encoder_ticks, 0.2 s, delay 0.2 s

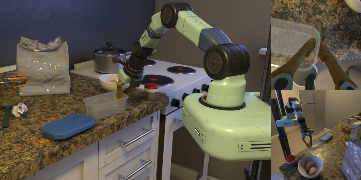R joints 66 58 78 8 15 -11, 257 -429 54, 23 -43 -87, -89 -46 -1, 3. Torso joints 830. Camera 419 783 459, -16 -94 -30, -99 16 3
2802,2703,2939,2141,2217,1924,3,830

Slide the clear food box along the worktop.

2721,2690,2973,1618,2253,2683,0,830
